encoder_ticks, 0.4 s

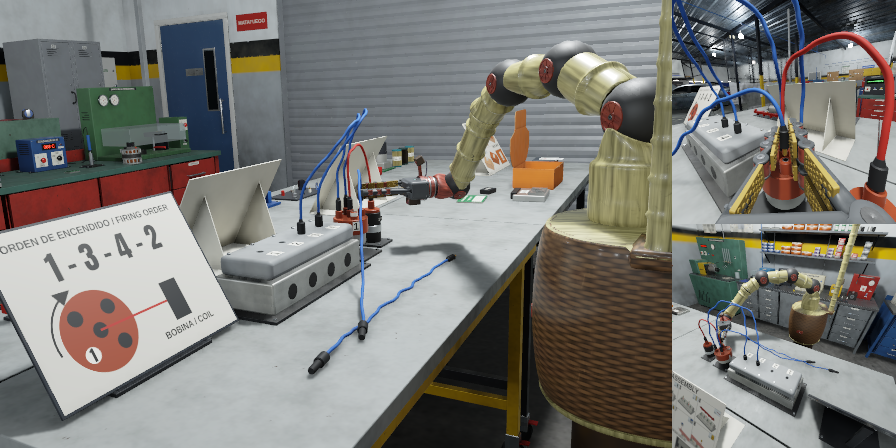R joints 43 68 17 55 93 88 40, 770 -312 183, 72 69 1, 69 -72 0, 13. Torso joints 339. Base. Camera -94 1177 480, 53 -82 -22, -84 -54 -4
2539,2819,2241,2671,3101,3054,2501,13,339,0,0,2048

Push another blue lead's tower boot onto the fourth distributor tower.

2539,2834,2240,2661,3101,3055,2499,0,339,0,0,2048
